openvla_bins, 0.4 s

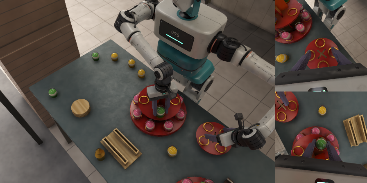R 111 98 1075, 3 70 72, -97 19 -15, 48. L 378 201 1058, -18 10 98, 95 -26 20, 90. Base. Camera 1832, 0 -60 -80

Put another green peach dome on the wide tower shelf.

128 128 128 128 128 128 127 128 128 128 128 128 128 180 128 128 128
